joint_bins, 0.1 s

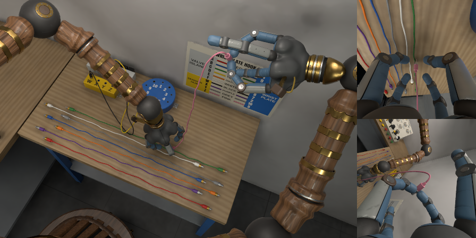R joints 46 70 -42 82 129 -101 13, 682 -225 649, -21 92 -34, 85 34 40, 7, tips 0 -13 162, 116 0 177, 0 14 163, -117 0 177. L joints 13 86 -124 96 73 -45 -30, 616 -98 66, 11 -21 -97, 55 83 -12, 55, tips 0 37 179, 38 0 179, 0 -38 179, -38 0 179. Torso joints 509. Base. Camera 214 -379 1243, 39 23 -89, 59 -81 5

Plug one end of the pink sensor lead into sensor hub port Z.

128 128 128 128 128 128 128 0 128 128 128 128 128 128 128 128 128 128 128 128 124 126 128 123 130 128 126 60 128 126 128 127 128 129 128 129 129 129 128 129 127 128 128 128
